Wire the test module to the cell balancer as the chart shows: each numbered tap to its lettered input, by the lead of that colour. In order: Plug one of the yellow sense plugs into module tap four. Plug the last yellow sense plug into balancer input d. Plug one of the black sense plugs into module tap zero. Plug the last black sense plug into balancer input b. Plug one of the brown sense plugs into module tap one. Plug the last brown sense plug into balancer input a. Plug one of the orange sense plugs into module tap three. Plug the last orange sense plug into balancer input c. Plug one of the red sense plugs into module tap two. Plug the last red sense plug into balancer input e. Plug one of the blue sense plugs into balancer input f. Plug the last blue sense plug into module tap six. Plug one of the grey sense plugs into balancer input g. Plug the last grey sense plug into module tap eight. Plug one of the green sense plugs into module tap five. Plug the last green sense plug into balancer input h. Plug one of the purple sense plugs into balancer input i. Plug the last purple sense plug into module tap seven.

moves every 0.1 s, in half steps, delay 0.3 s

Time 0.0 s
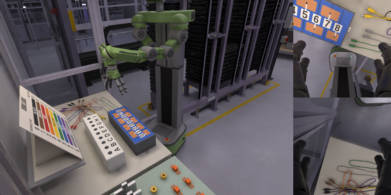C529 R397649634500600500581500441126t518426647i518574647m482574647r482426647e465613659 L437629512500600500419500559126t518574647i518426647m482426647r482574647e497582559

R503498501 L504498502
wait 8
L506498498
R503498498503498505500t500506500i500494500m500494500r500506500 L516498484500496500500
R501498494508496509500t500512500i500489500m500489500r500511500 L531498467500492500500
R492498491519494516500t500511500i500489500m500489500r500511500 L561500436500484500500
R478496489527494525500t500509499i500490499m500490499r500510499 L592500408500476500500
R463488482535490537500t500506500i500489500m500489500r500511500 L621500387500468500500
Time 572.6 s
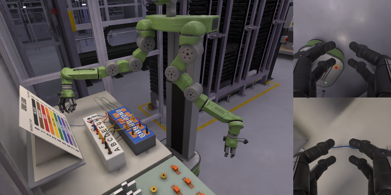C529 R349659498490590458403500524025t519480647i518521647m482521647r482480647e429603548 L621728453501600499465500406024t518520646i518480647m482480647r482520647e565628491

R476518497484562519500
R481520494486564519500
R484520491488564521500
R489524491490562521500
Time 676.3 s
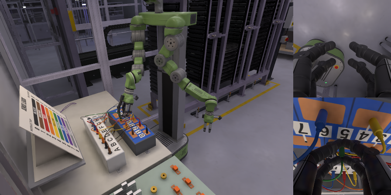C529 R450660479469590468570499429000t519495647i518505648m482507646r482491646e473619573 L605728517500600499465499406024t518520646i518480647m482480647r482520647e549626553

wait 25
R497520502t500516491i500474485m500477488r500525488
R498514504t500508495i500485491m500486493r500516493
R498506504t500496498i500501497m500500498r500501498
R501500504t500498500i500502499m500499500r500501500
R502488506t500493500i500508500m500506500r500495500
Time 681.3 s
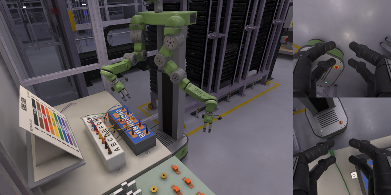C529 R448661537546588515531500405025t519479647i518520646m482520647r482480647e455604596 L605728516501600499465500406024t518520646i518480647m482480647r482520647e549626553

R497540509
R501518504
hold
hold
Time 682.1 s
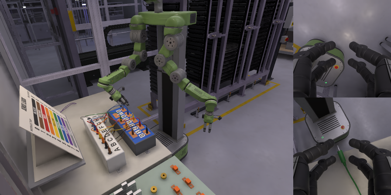C529 R445677542552584515527500404025t519479647i518520646m482520647r482480647e453612597 L605728516501600499465500406024t518520646i518480647m482480647r482520647e549626553

R502532503499500503500e505526504
R502526503e504522502 Le500498500
R501516502t500503500i500497500m500497500r500503500e502514503
R501506502498500501500t500505500i500495500m500495500r500505500
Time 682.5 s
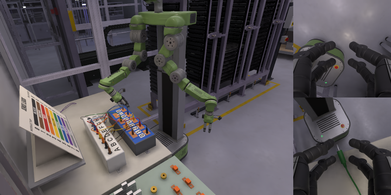C529 R445683542551585514527500404025t519479647i518520646m482520647r482480647e454616597 L605728516501600499465500406024t518520646i518480647m482480647r482520647e549627553

Rt500505500m500495500
Rt500505500i500495500m500495500r500505500
Rt500505500i500495500m500495500r500505500
Rt500505500i500495500m500495500r500505500
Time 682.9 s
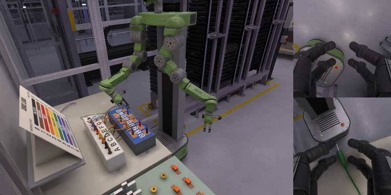C529 R445684542550586514527500404018t519483647i518517647m482517647r482481647e454618597 L605728516501600499465500406024t518520646i518480647m482480647r482520647e549626553

Rt500505500i500495500m500495500r500505500
Rt500505500i500495500m500495500r500505500
Rt500505500i500495500m500499500r500501500
Rt500505500i500495500
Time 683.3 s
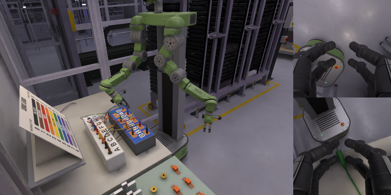C529 R446684542550586514527500404005t519490647i518511647m482512647r482484647e454618597 L605728516501600499465500406024t518520646i518480647m482480647r482520647e549626553

R501506504t500501499i500497498m500495498r500505498
R494506502502510499500t500504497i500493496m500490496r500510497
R487506499502520499500t500502498i500496497m500493498r500507498
R479504498500530500500
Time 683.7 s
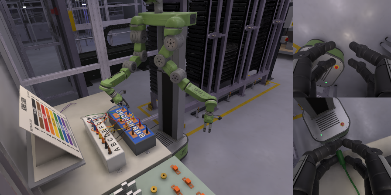C529 R446684541550586514527500404000t519494647i518508647m482512647r482484647e454618597 L605728516501600499465500406024t518520646i518480647m482480647r482520647e549626553

R472504498499536498500i500497499
R469504497499540498500
R471504496500540500500
R471504496500542500500
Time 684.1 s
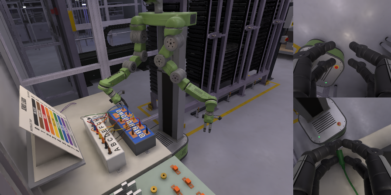C529 R442685540552586504509500400000t519494646i518507646m482510646r482486646e453619600 L605728516500600499465500406024t518520646i518480647m482480647r482520647e549626553

R469504494500542500500
R468504496500542500500
R469504494500540500500
R471504496500540500500
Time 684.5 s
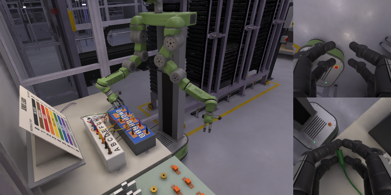C529 R437685538551585491483500401000t519494646i518507646m482510646r482485646e452619603 L605728516501600499465500406024t518520646i518480647m482480647r482520647e549626553

R469504494500540500500
R469504494500542500500
R468502496500542500500
R469502497500542500500
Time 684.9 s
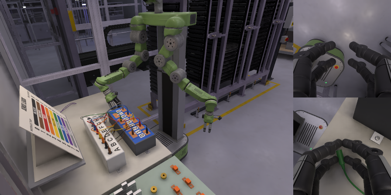C529 R430685536547585477456500410000t519494646i518507646m482510646r482485646e452620606 L605728516501600499465500406024t518520646i518480647m482480647r482520647e549626553

R469502494498540501500
R469502494498540501500
R471502496500540500500
R474502498500534500500
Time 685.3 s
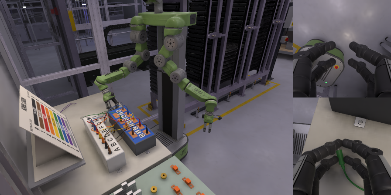C529 R424684534538585465432500427000t519494646i518507646m482510646r482485647e454622610 L605728516501600499465500406024t518520646i518480647m482480647r482520647e549626553

R482502498500524500500e508512509 Le500498500
R490502500498512501500t500499500i500500499m500498499r500504499
Rt500493500i500506500m500504499r500500499
Rt500490501i500510501m500507500r500498500
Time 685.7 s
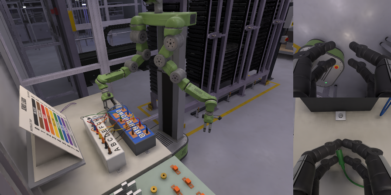C529 R417684533527585456415500447000t519494646i518507646m482510646r482485647e456623613 L605728516501600499465500406024t518520646i518480647m482480647r482520647e549626553

R500502500500500500500t500491501m500507500
Ri500506501r500497501
hold
hold
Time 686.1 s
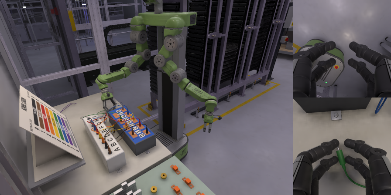C529 R417685533526585455414500449014t519485647i518515647m482515646r482484646e456624613 L605728516501600499465500406024t518520646i518480647m482480647r482520647e549626553

R501500502t500501500i500499500r500499501
R501488502m500499501r500500501
R499476503499498498500
R495466506486488487500
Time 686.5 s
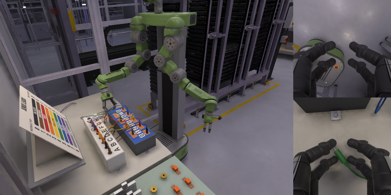C529 R417685533526585455414500449018t519483647i518517647m482517646r482484646e456624613 L605728516501600499465500406024t518520646i518480647m482480647r482520647e549626553

R489466515470476474500m500499500
R479476519456464460500
R475490520448458453500
R474494518453464460500
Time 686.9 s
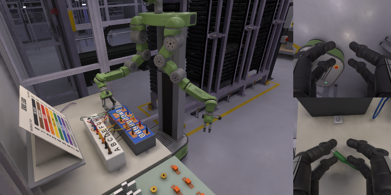C529 R417680533534581452417501444016t519484647i518516647m482516647r482484647e455623613 L605728516501600499465500406024t518520646i518480647m482480647r482520647e549626553

R480496514465474471500
R493498507483486485500
hold
R504498502500500500500
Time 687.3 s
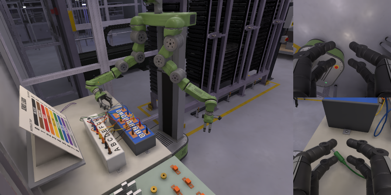C529 R413676537567548443435501424016t519484647i518516647m482516647r482484647e436619609 L604728516501600499465500406024t518520646i518480647m482480647r482520647e549626553

hold
hold
hold
hold
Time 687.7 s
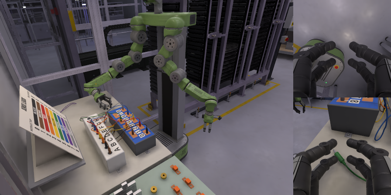C529 R412676537571542444438500422016t519484647i518516647m482516647r482484647e429618606 L605728516501600499465500406024t518520646i518480647m482480647r482520647e549626553

R501484502e508502504
R502468503e512498506
R504460502
R503464501
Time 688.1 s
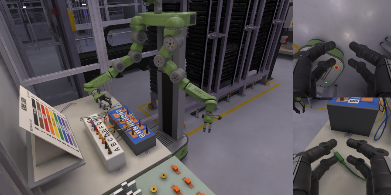C529 R412676537571542444438500422016t519484647i518516647m482516647r482484647e429618606 L604728516501600499465500406024t518520646i518480647m482480647r482520647e549626553

R501478502
hold
R501498502
hold
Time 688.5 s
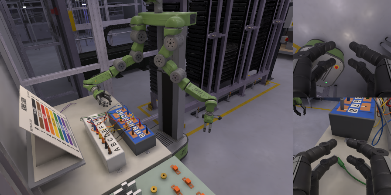C529 R412668537570543443437500422016t519484647i518516647m482516647r482484647e432616608 L605728516501600499465500406024t518520646i518480647m482480647r482520647e549626553

B500499501
B505494508
B513484521
B524472536
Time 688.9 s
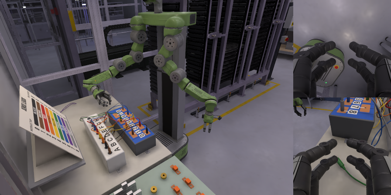C529 R412668537571543444438500422016t519484647i518516647m482516647r482484647e432616608 L604728516501600499465500406024t518520646i518480647m482480647r482520647e549626553

B532462548
B537456556
B540454560
B539455558
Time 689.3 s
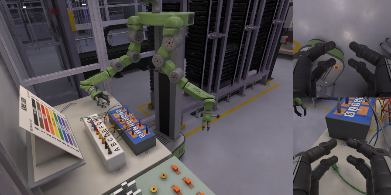C529 R409668531574543449443499418016t519484647i518516647m482516647r482484647e424616604 L602729524500600500472499404024t518520646i518480647m482480647r482520647e544626556

B534460552
B527468542
B518478529
B508490513
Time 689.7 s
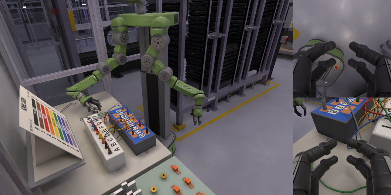C529 R395669513583542463460500409016t519484647i518516647m482516647r482484647e397616586 L587728542501600500490500401024t518520646i518480647m482480647r482520647e525626564

hold
hold
hold
R497500499
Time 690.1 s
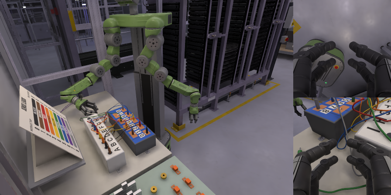C529 R394669507585542468465500406016t519484647i518516647m482516647r482484647e392616581 L583728547501600500495500400024t518520646i518480647m482480647r482520647e520626565

hold
hold
hold
hold
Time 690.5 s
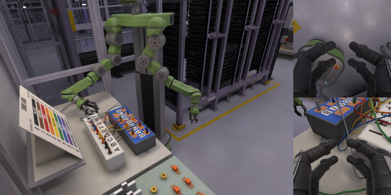C529 R395668508584543468464500407016t519484647i518516647m482516647r482484647e391616581 L584728547501600500495500400024t518520646i518480647m482480647r482520647e520626565

hold
hold
R501500512500498500500
R504500527500496500500
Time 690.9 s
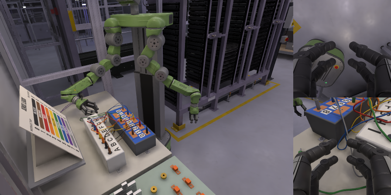C529 R394668508585543468464500407016t519484647i518516647m482516647r482484647e391616581 L584728547501600500495500400024t518520646i518480647m482480647r482520647e520626565

R519498548500490500500
R537498567500482500500
R552508583499476498500
R560520587499474498500
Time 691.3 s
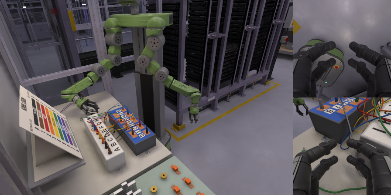C529 R395668511585543469466500406016t519484647i518516647m482516647r482484647e392616582 L584728547501600500495500400024t518520646i518480647m482480647r482520647e520626565

R559528578501480497500
R552532564502488499500
R538526544
R525518526
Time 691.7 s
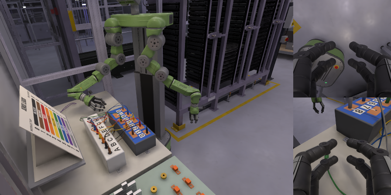C529 R407672529589543483482500402016t519484647i518516647m482516647r482484647e401617592 L584728547501600500495500400024t518520646i518480647m482480647r482520647e520626565

R512508511
R505502504
hold
hold
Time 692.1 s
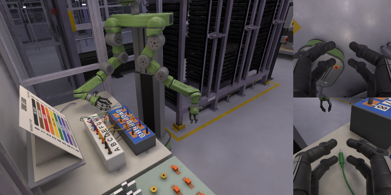C529 R413676536589543485484500401016t519484647i518516647m482516647r482484647e406619596 L584728547501600500495500400024t518520646i518480647m482480647r482520647e520626565

R500510500
R500522500
R500532500499500498500
R498534501
R498528501
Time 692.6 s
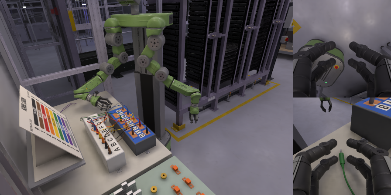C529 R413677536589543486484500401016t519484647i518516647m482516647r482484647e406620596 L584728547501600500495500400024t518520646i518480647m482480647r482520647e520626565

R500518500
R501508502
hold
Rt500506500i500495500m500494500r500506500
